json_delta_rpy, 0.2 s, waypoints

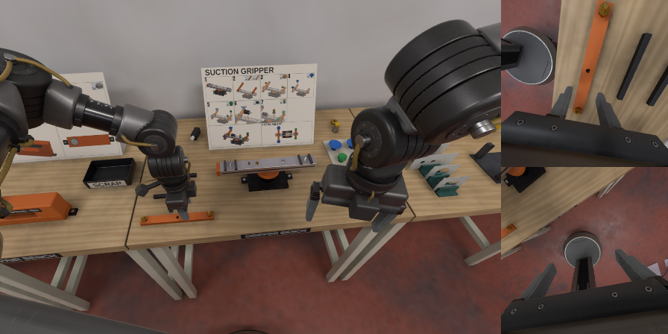R 370 -113 1145, 0 0 -100, 0 -100 0, 110. L 458 273 919, 0 0 -100, 96 28 0, 44. Base. Head 11 49. Camera 126 14 1545, 64 12 -76, 18 -98 0

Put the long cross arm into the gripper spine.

{"left": {"position": {"x": -1.3, "y": 0.1, "z": -39.1}}}
